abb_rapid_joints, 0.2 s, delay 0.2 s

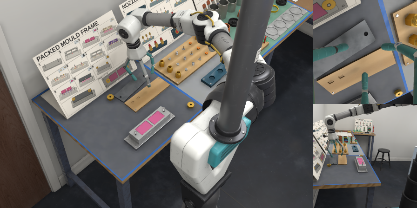R joints 73 36 -96 46 -94 81 -23, 604 -354 839, -18 -12 -98, -81 -55 22, 82, tips 0 -47 199, 41 24 199, -41 24 199. Torso joints 468. Base. Camera -283 517 2182, 43 -46 -78, -72 -69 1
MoveAbsJ [73.3,36.4,-96.1,45.9,-94.1,80.5,-22.6], vmax, fine, tool0;
g_MoveTo 81.8;
Set_thumb [0.0,-47.3,199.3];
Set_index [40.6,23.6,199.4];
Set_middle [-41.2,23.8,199.3];
Set_torso [468.4];
Set_base [0.0,0.0,0.0];

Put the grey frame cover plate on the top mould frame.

MoveAbsJ [74.3,40.0,-97.7,57.4,-99.1,73.5,-57.5], vmax, fine, tool0;
g_MoveTo 81.7;
Set_thumb [0.0,-47.5,199.4];
Set_index [40.8,23.3,199.4];
Set_middle [-40.7,23.3,199.6];
Set_base [-0.1,0.1,0.0];
